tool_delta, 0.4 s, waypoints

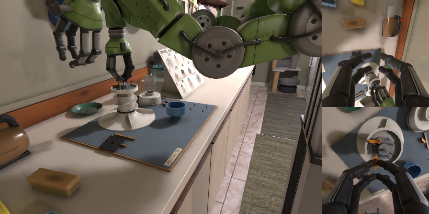R -159 182 800, 0 100 0, 84 0 55, 3, tips 18 -9 147, 18 10 147, -18 7 146, -18 -4 145. L -219 66 532, -42 88 21, -78 -47 41, 16, tips 19 16 146, 18 -16 146, -18 -16 146, -18 16 146. Base. Camera 1299, -1 36 93, 100 3 0

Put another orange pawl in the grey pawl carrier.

R500499508500500500497t500515493i500478489m500482491r500515492 L501500501500500500501t500499500i500500500m500500500r500500500 B500500500
